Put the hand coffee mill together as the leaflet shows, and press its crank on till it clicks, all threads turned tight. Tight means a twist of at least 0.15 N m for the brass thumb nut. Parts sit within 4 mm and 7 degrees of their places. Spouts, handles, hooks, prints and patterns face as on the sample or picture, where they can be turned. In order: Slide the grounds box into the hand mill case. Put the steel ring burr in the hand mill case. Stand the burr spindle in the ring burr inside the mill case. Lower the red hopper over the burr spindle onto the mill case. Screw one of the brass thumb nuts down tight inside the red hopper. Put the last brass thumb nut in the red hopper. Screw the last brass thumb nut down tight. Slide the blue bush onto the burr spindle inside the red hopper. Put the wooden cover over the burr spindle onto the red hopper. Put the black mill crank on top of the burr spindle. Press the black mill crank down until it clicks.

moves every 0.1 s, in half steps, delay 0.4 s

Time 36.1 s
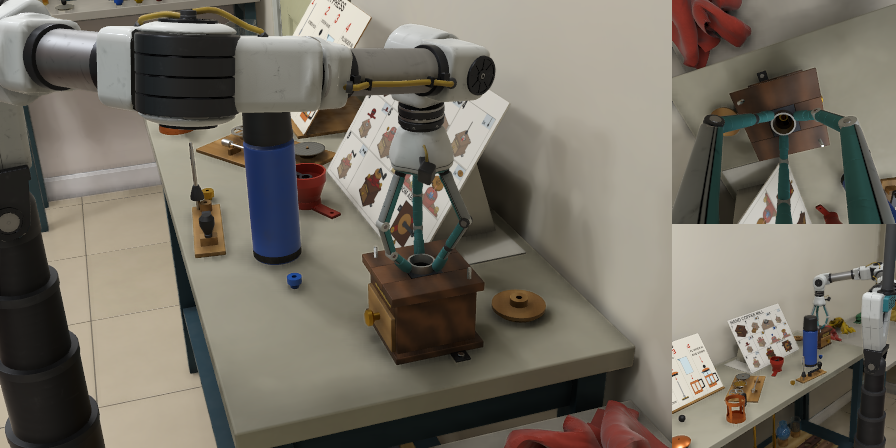C527 R520652513500600500413500550034t500477698i519512699m479513698e456561452

R496496501t500499500i501501500m500501500
Ri502501500m499501500
R496484501t500498500i502501500m499501500
R497466502i502501500m499501500
R494446519500498500500t500498500
R484432550500494500500i503502500
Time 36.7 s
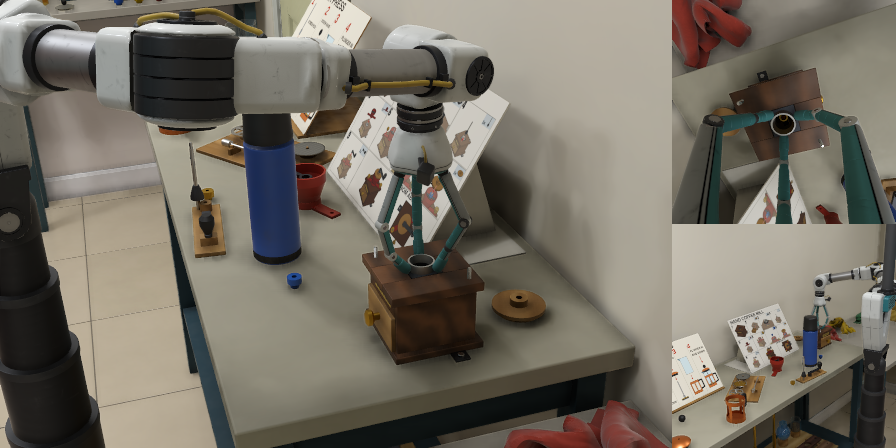C527 R520652513501600500413500550038t500475699i520512699m477513699e456561452

R475432586500490500500t500498500m499501500e525468536
R468442615500486500500i503501500e535460554
R464454630500484500500t500498500e543460568
R463462638500482500500m499500500e546466575
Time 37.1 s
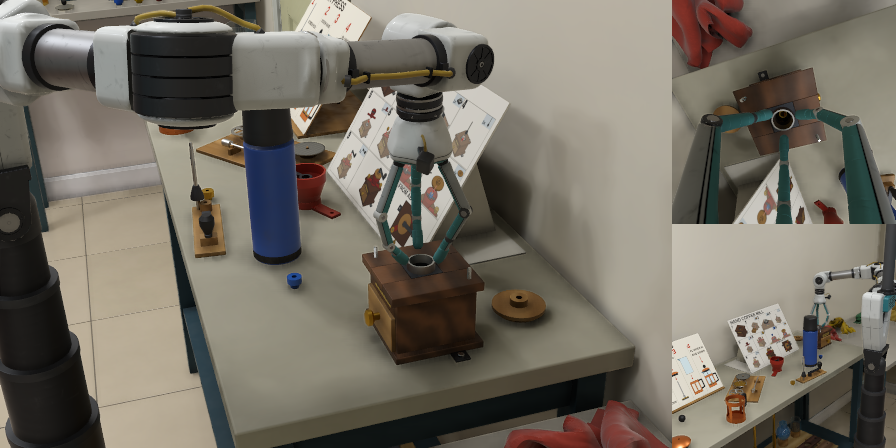C527 R519647514501600500413500549042t500473699i522513699m476514699e456560452

R461464640500482500500
R460464641500482500500
R461466640500484500500
R461466640500484500500
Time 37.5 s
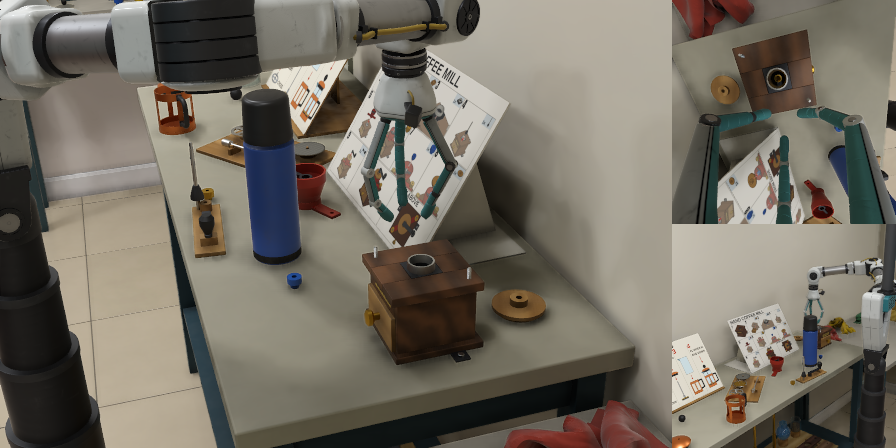C527 R515638532501600500410500543046t500470699i526515699m475515699e461554459

R461466640500484500500
R458466639502482499500e530476601
R453468638502482499500e525474605
R448470634502482499500e519476604
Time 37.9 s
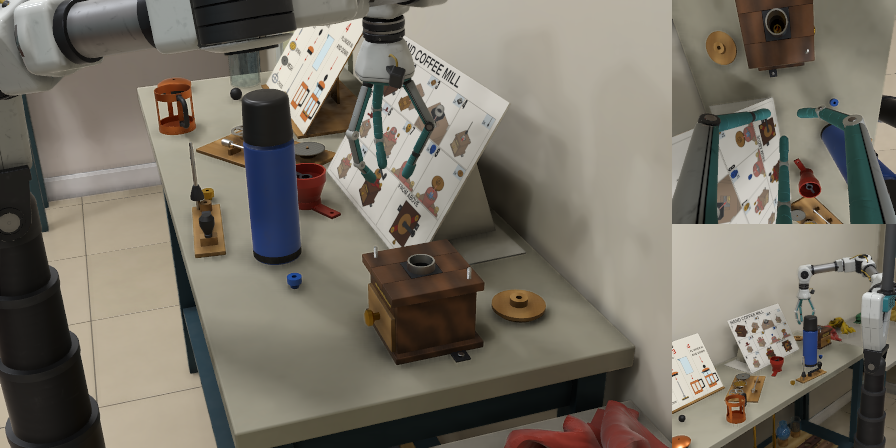C527 R509633554501600500406501534047t500470699i526515699m474515699e468549474

R438474631501480502500e515480605
R426478625501480502500
R415482619501480502500
R400488609502480499500
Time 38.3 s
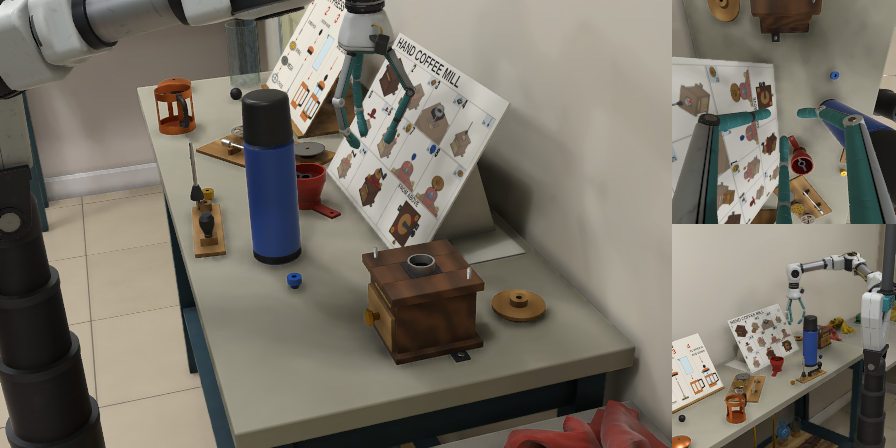C527 R503628577501600500403501524047t500470699i526515699m474515699e474544491

R387496596500478500500
R377502582500478500500
R368506566500478500500
R362512550500480500500e492488555
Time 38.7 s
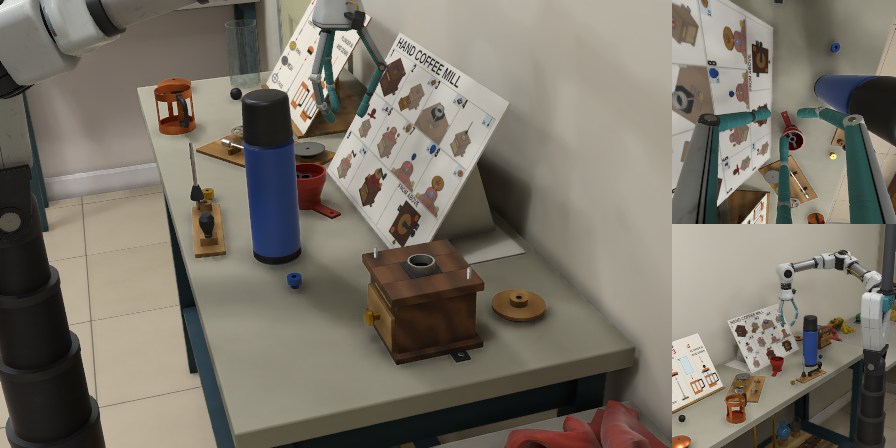C527 R490624599500600500401500512047t500470699i526515699m474515699e476540512

R358516538501480502500e491488550
R356522528501482502500
R355526519501482502500
R353528513500482500500
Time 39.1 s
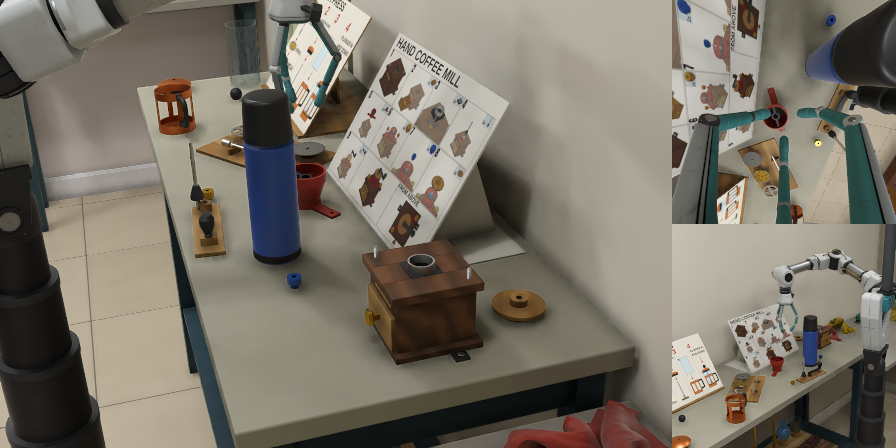C527 R472625610500600500400500501047t500470699i526515699m474515699e475539521

R354528512500482500500
R358530509500484500500
R379536509501486502500
R415544504
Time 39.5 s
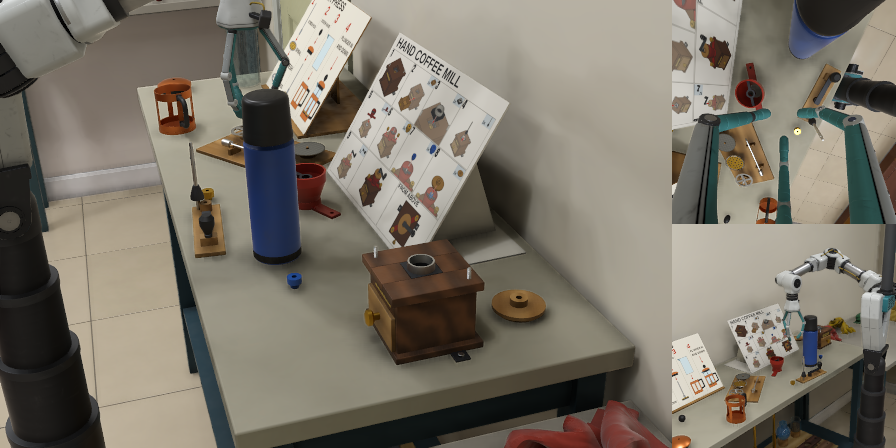C527 R450629615500600500400500491047t500470699i526515699m474515699e474536531

R452540502501494502500
R480528499
hold
hold
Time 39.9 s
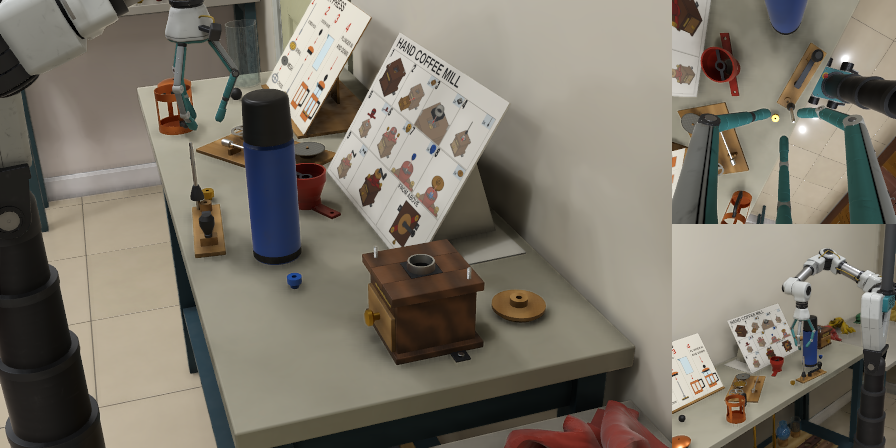C527 R428634616501600500402501482047t500470699i526515699m474515699e471536542

hold
R497498502
R497502502
R497518502
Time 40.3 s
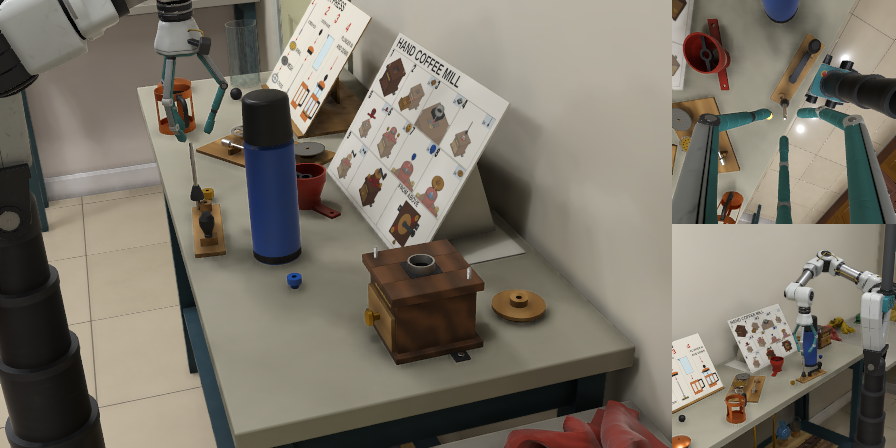C527 R424639616500600501402500480047t500470699i526515699m474515699e470538545

R497538502497500500500
R497558502
R497570502e502534523
R496576501
R496574501
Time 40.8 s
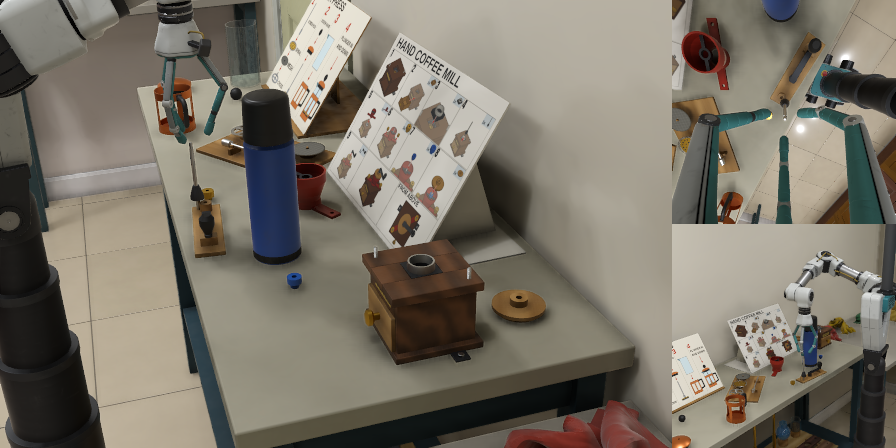C527 R424640617500600501402500480047t500470699i526515699m474515699e471539546

R497570500
R498562501
R498546501
R496530501
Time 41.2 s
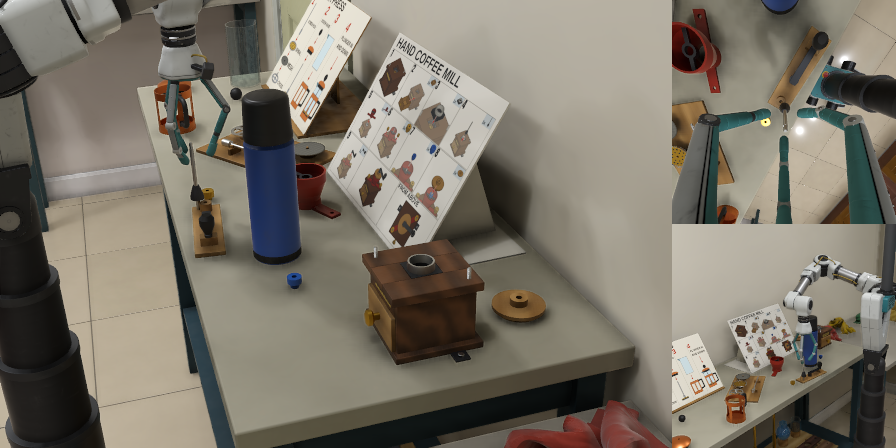C527 R424653617500600499402500480047t500470699i526515699m474515699e471545550

hold
R497506500
hold
hold
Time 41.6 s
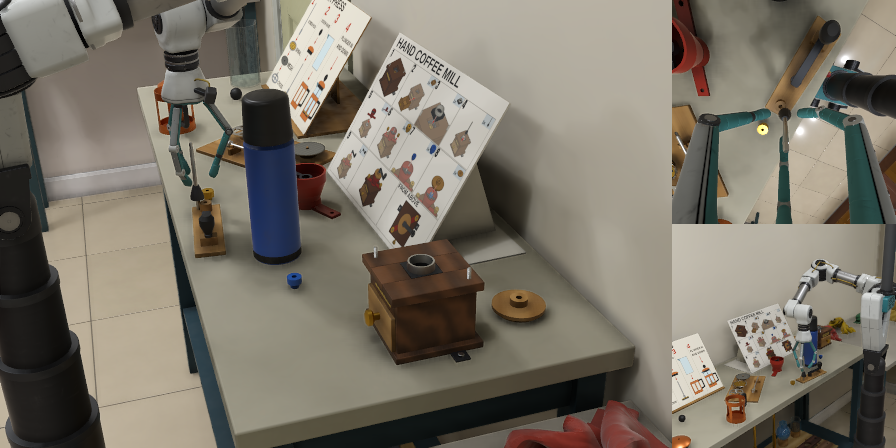C527 R424661617500600500402500480047t500470699i526515699m474515699e471550552

hold
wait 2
Rt500504500i496498500m503498500
hold
Rt500504501m503498501
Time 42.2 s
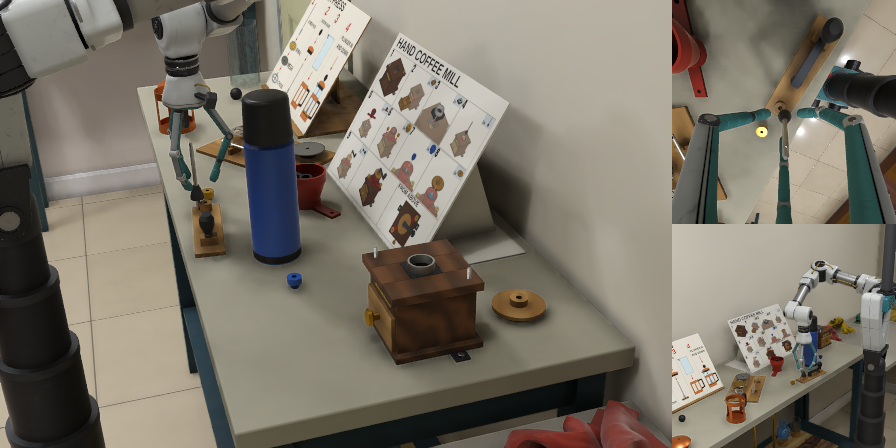C527 R424663616500600500402500480047t500470699i526515699m474515699e471551553

Rt500503501i496498501m503498501
Rt500504500m504498500
Rt500506500i496498500m505497500
Rt500505500i495497500m505497500
Rt500505500i495497500m505497500
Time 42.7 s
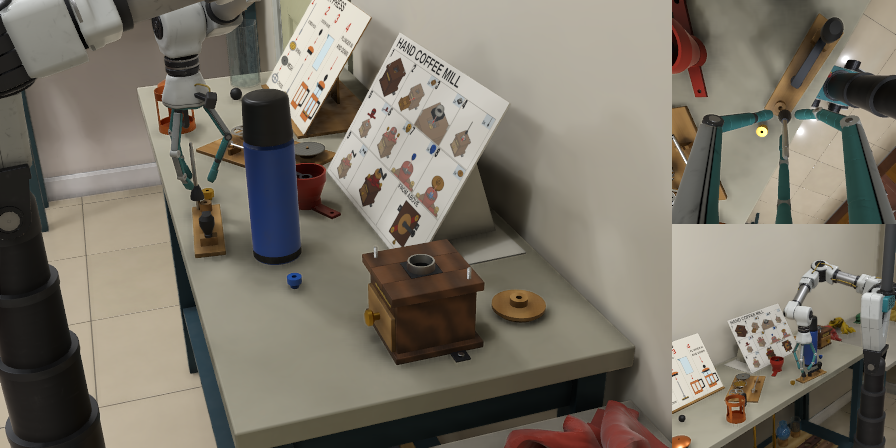C527 R424663616500600500402500480038t500475700i521512699m478513700e471551553

Rt500505500i495497500m505497500
Rt500505500i495497500m505497500
Rt500505500i495497500m505497500
Rt500505500i495497500m505497500
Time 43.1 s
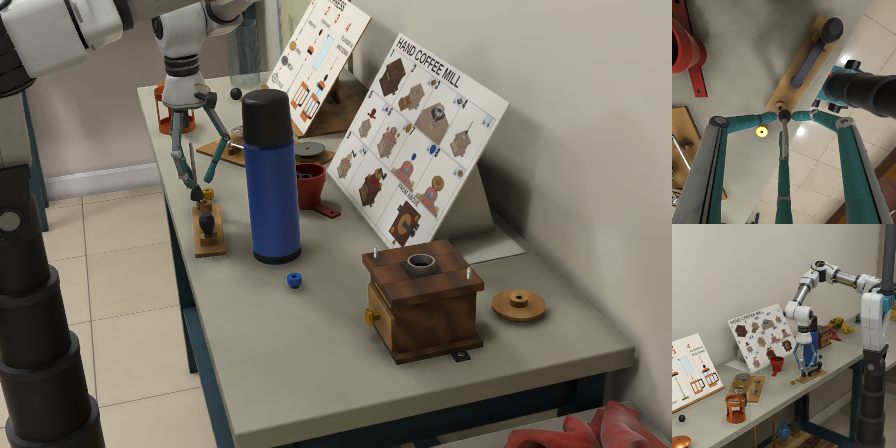C527 R424663616500600500402500480026t500481700i516510700m483509700e471551553

Rt500505500i495497500m505497500
Rt500505500i495497500m505497500
Rt500505500i499500500m501500500
Rt500502499i495498498m504498498
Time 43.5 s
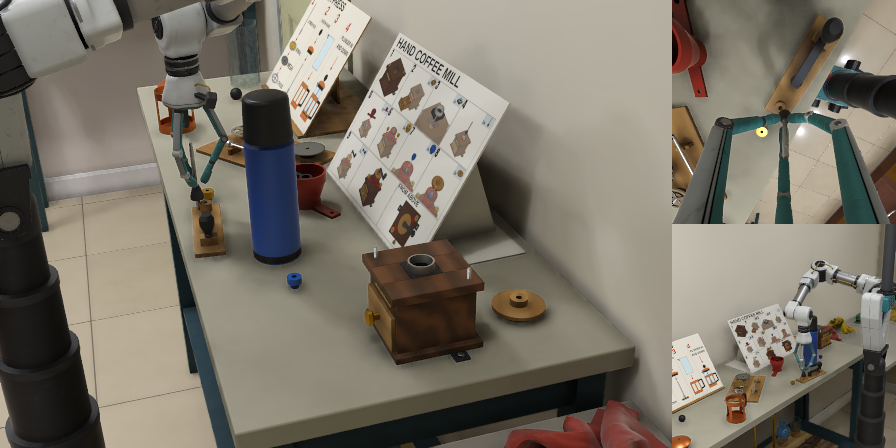C527 R424663616500600500402500480011t500488700i510506700m490506700e471551553

Rt500506497i488494495m511494495
Rt500511495i482489492m518490492
R496488501t500513494i481489491m520490491
R496470501t500512495
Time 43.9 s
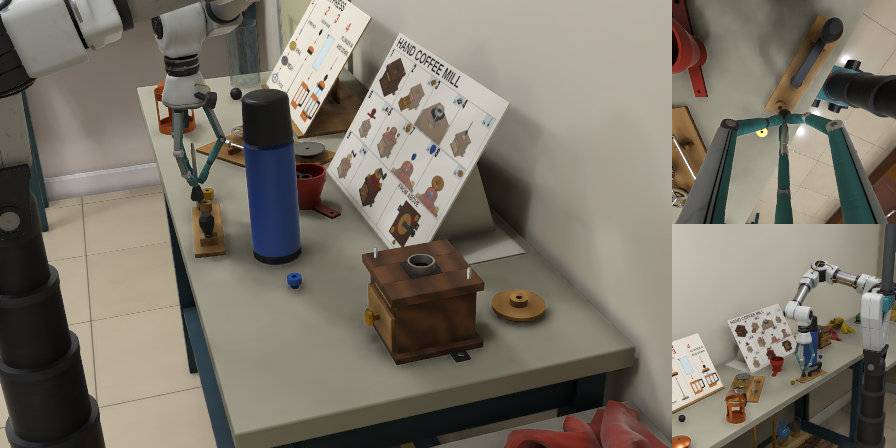C527 R424663616500600500402500480005t500493700i508505700m492505700e471551552

R503440500
R514410500
R545402498
R580414495
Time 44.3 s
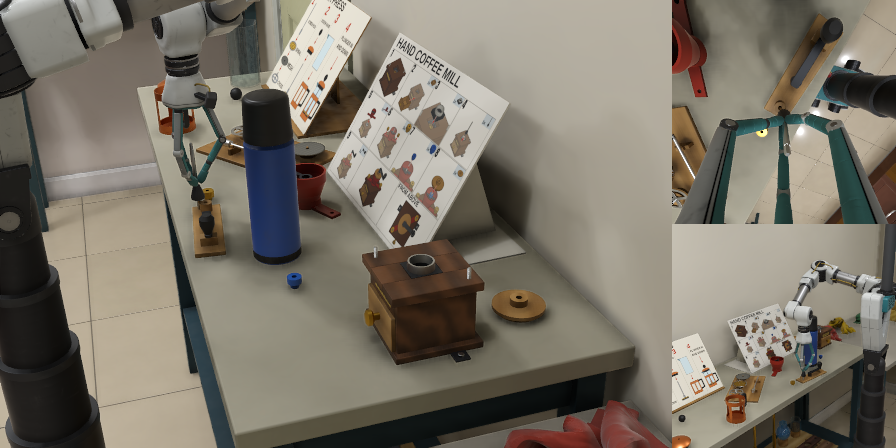C527 R424662616500600500402500480002t500494698i507504700m493503699e471551552

R615440493
R637462490e521498419
R646474488t500511496m519492492
R646478485
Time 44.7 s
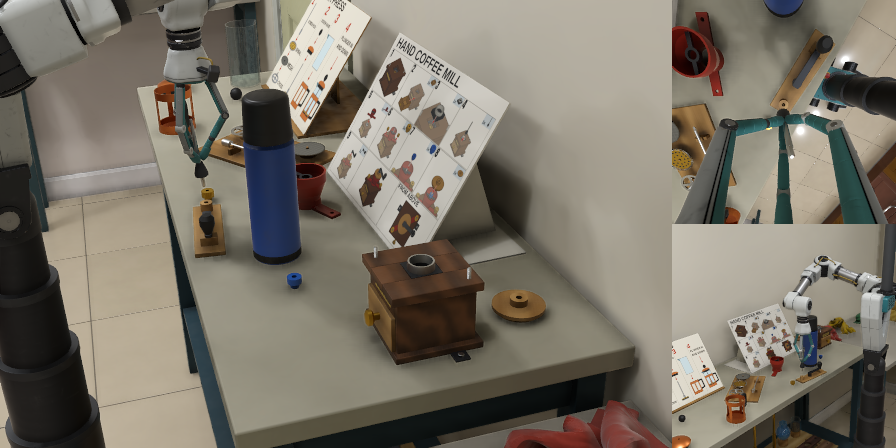C527 R428649616500600500402500480002t500494698i507504700m493503699e472545548

R644480479
R643480471
R638480457
R633478443
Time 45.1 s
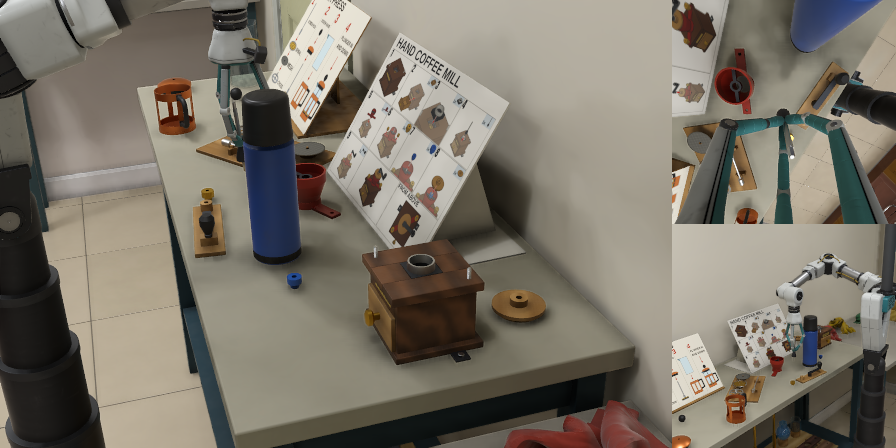C527 R450643615500600500402499480002t500494698i507504700m493503699e475543535

R625478427
R616478411i480490491m520493492e502506413
R604478398e497498405
R592476387
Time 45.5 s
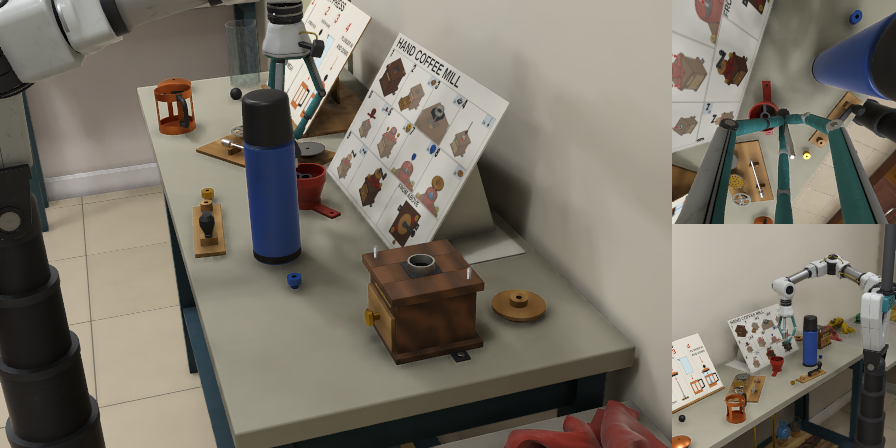C527 R474640609499600500402499480002t500494698i507504700m493503699e477546525

R578478377
R565478369
R553480363
R544480357
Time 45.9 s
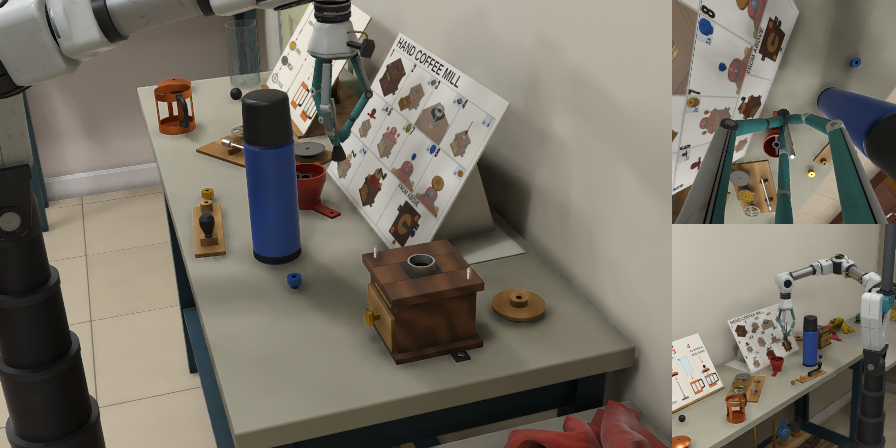C527 R493637595500600500402500480002t500494698i507504700m493504699e478547511

R538480356
R535480355e458510388
R534480357
R534480357
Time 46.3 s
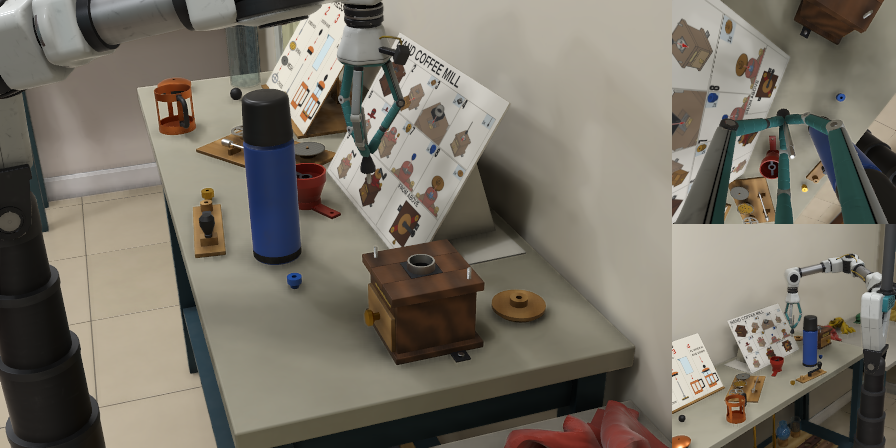C527 R504634574500600500402500480002t500494698i507504700m493504699e475547493

R534480357
R534480357t500510497
R534484357
R533488359e448522426
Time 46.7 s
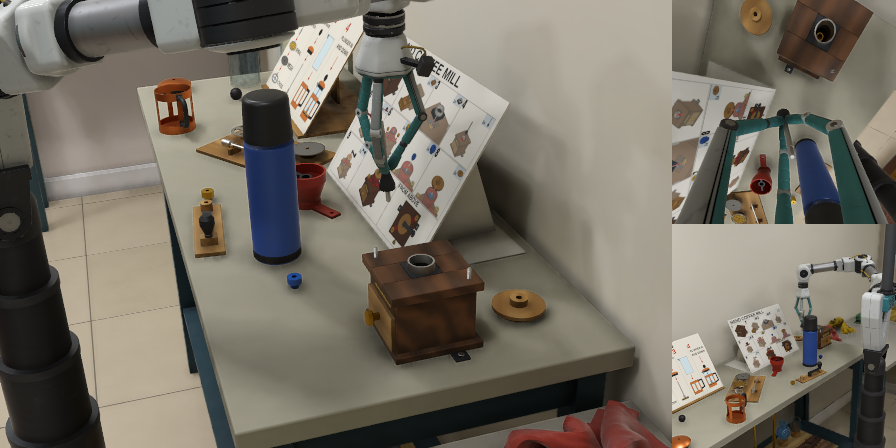C527 R510631550500600500402500480002t500494698i507504700m493504699e469549474

R528504383
R516526422i479490490
R505534462
R499526488
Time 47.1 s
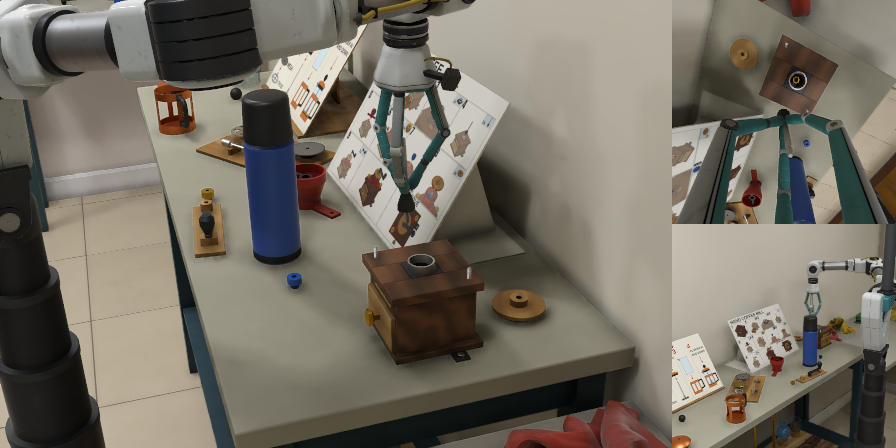C527 R516629527500600500402500480002t500494699i507504700m493504699e461553459

hold
hold
Ri479491490m520494491
hold
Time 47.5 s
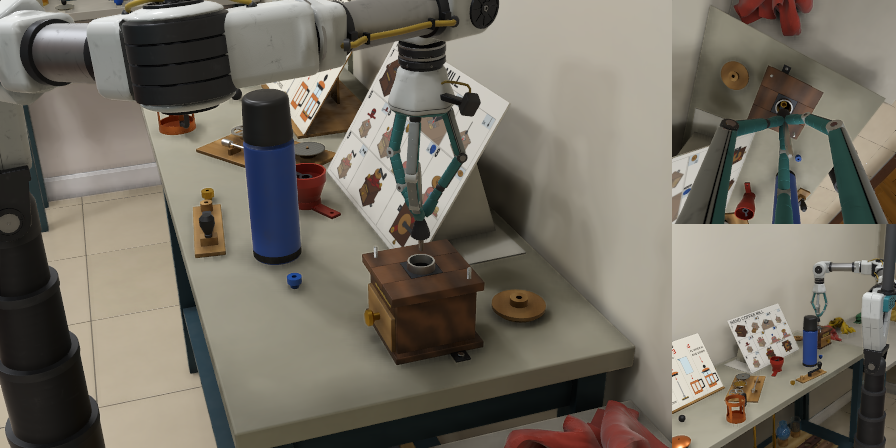C527 R520633514500600500402500480002t500494699i507504700m493504699e455556452

hold
hold
hold
hold
R498510501
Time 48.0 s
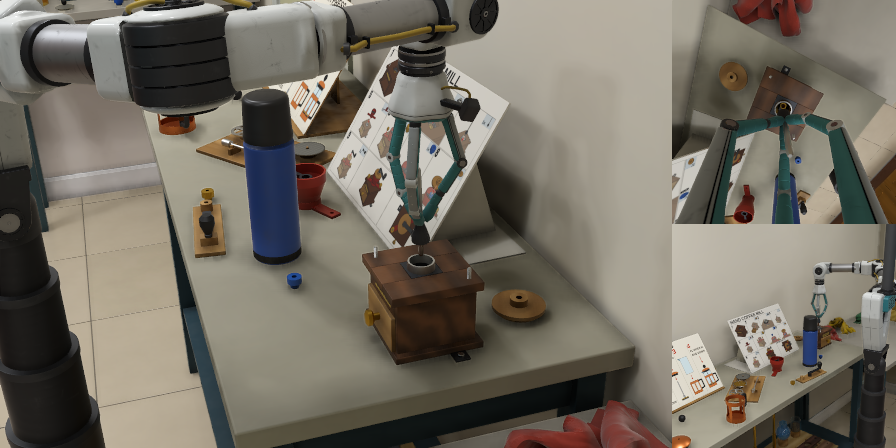C527 R520634513500600500402500480002t500494699i507504700m493505699e455557452

R497526500498500501500
R496540501
R496546501
R496542501
R497534502
R497526502
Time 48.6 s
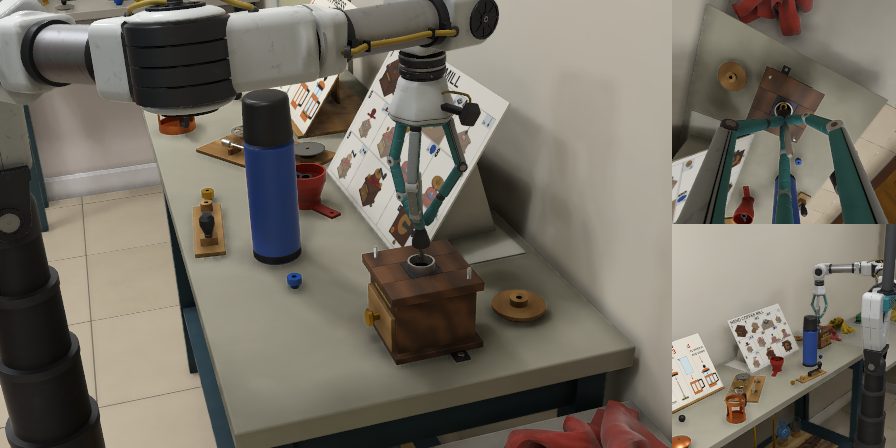C527 R520637513499600499402499480002t500494699i507504700m493505699e456557452

R499522506
R498522504
R498520504
hold
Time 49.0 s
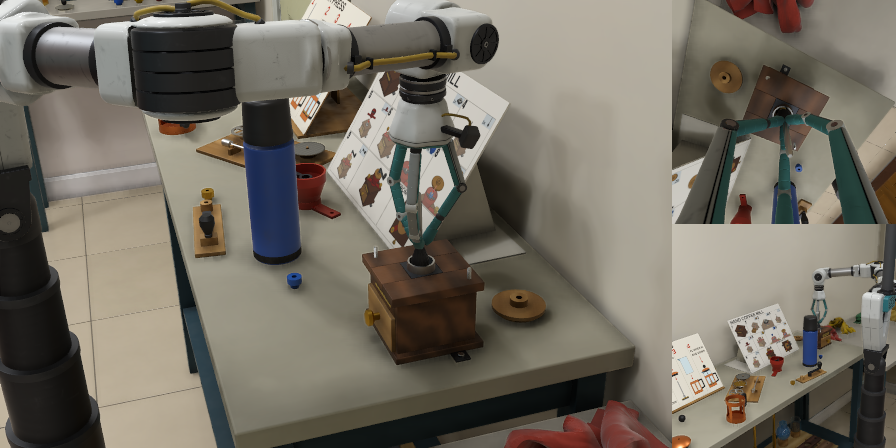C527 R520643513499600499402499480002t500494699i507504700m493505699e456559452

hold
Rt500509497i478491490m519492492
hold
hold
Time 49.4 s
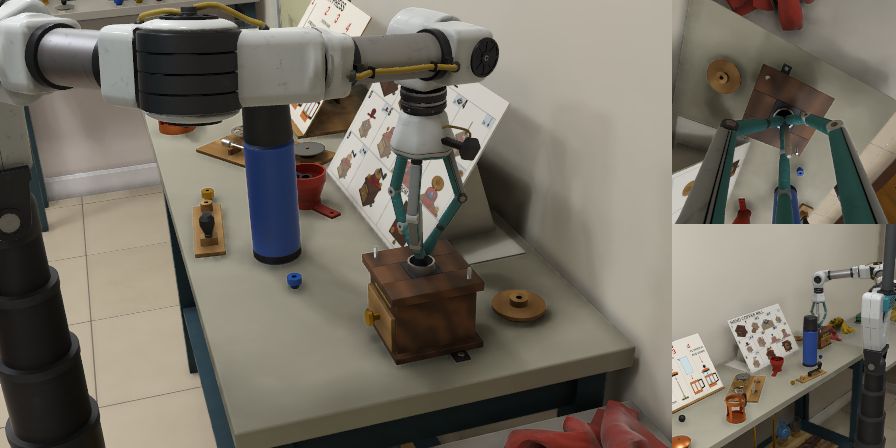C527 R520647514499600499402499480002t500494699i507504700m493505699e457560453

Rt500505498i489495495m510496496
Rt500501500i500499500m500501500
R498496501t500499500i501500500m499501500
R498492501t500498500i501501500m499501500
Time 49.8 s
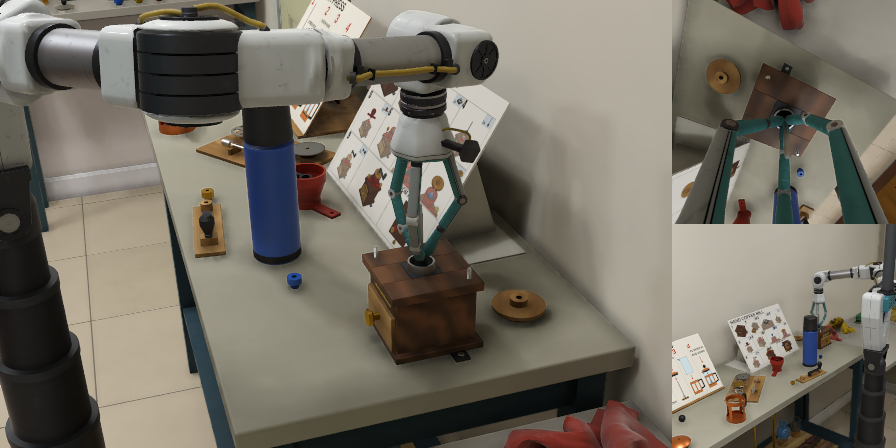C527 R520648514499600499402499480002t500494699i507504700m493504699e457560453

R498476501t500498500i501501500m499501500
R496458501t500497500i502501500m498501500
R496434501t500492500i507504500m493504500
R496420501t500486500i511506499m489506499e493476497
